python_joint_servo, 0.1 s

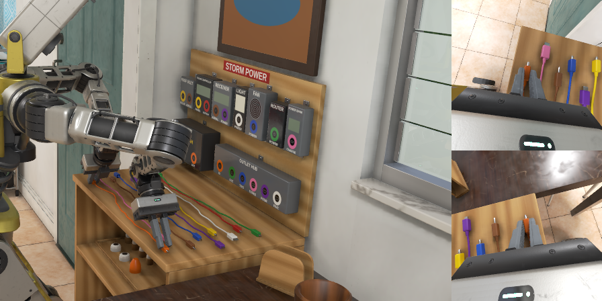R joints 89 50 -123 125 -117 103 -8, 314 -325 20, -1 -64 -77, -100 2 0, 12. L joints 91 22 -124 116 -100 99 6, 319 209 16, 0 65 -76, 100 -1 -1, 12. Torso joints 377. Base. Camera -330 -1586 665, 52 81 -27, 85 -52 7
right.servo_j([1.559, 0.869, -2.150, 2.181, -2.044, 1.792, -0.136])
right.gripper.move(0.012)
left.servo_j([1.597, 0.392, -2.167, 2.027, -1.747, 1.736, 0.104])
left.gripper.move(0.012)
torso.move(0.377)
base.move(0.000, 0.000, 0.000)

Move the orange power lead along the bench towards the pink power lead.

right.gripper.move(0.000)
left.gripper.move(0.000)
